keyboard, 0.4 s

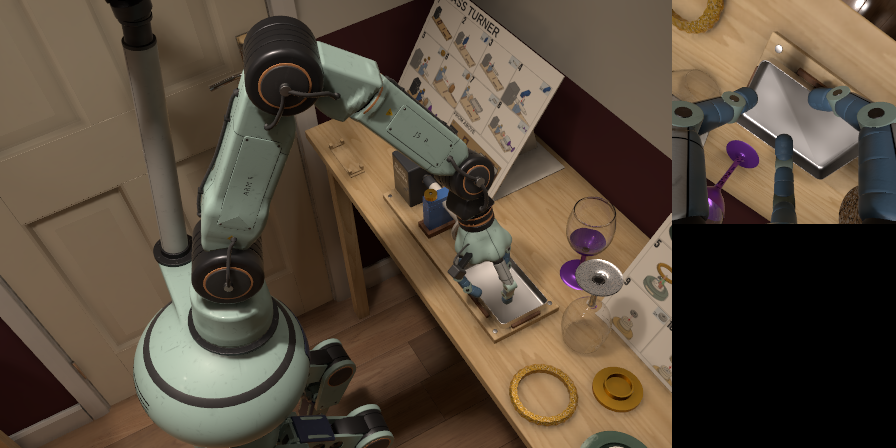R 154 1025 705, 21 95 -23, -42 30 86, 49, tips 0 -34 146, 28 16 147, -28 16 146. Base. Camera 1101, -10 75 65, 99 13 0

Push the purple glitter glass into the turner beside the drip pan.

> d11 r14 s21 i9 e24 l11 z56 thumb 0 -14 0 index 12 7 0 middle -12 7 0
